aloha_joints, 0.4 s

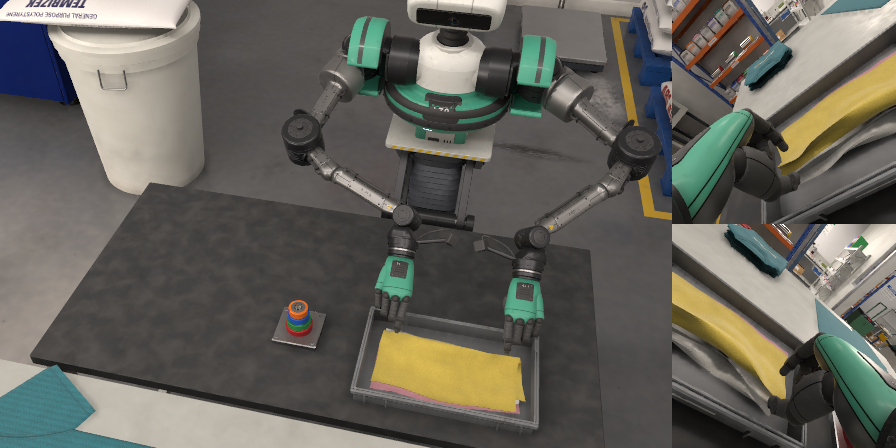R joints 76 22 -86 85 22 -65 77, 629 -5 64, 25 1 -97, 97 2 25, 17, tips 15 24 125, 15 70 126, 7 44 74, -10 41 66, -22 39 60. L joints 80 54 -91 96 30 -47 70, 631 224 66, 25 -1 -97, -97 -1 -25, 18, tips 15 -24 125, 15 -70 125, 7 -44 74, -10 -40 66, -21 -39 60. Torso joints 261. Base. Camera 1583 78 1193, -72 -17 -67, -24 97 1
[1.403, 0.937, -1.592, 1.680, 0.529, -0.814, 1.214, 0.19, 0.015, -0.024, 0.125, 0.015, -0.070, 0.125, 0.007, -0.044, 0.074, -0.010, -0.040, 0.066, -0.021, -0.039, 0.060, 1.334, 0.383, -1.509, 1.485, 0.388, -1.130, 1.336, 0.18, 0.015, 0.024, 0.125, 0.015, 0.070, 0.126, 0.007, 0.044, 0.074, -0.010, 0.041, 0.066, -0.022, 0.039, 0.060, 0.261, 0.000, 0.000, 0.000]

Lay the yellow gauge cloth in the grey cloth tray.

[1.538, 1.131, -1.600, 1.976, 0.768, -1.001, 1.109, 0.41, 0.015, -0.009, 0.125, 0.015, -0.084, 0.125, 0.007, -0.044, 0.073, -0.010, -0.040, 0.066, -0.021, -0.039, 0.060, 1.390, 0.513, -1.452, 1.798, 0.577, -1.364, 1.315, 0.41, 0.015, 0.009, 0.125, 0.015, 0.085, 0.126, 0.007, 0.044, 0.073, -0.010, 0.041, 0.066, -0.022, 0.039, 0.060, 0.261, 0.000, 0.000, 0.000]
